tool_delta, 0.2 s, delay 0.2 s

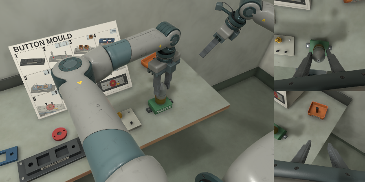R 304 583 805, -33 91 26, 62 0 79, 59. L 96 652 632, 0 100 0, 75 0 66, 50. Base. Camera 761, -1 72 69, 100 1 0

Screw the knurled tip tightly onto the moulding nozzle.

L500500500500500378500 B500500500
